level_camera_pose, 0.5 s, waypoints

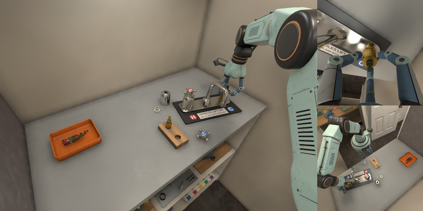R 349 416 626, 0 100 1, 94 0 34, 44, tips 0 -30 147, 26 15 147, -26 15 147. Base. Camera 490, 3 64 77, 100 -5 0
R587604407500600501594500534044t500500500i500500500m500500500 B500500500

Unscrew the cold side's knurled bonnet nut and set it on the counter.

R587604407500600501588500452033t500505500i495497500m504497500
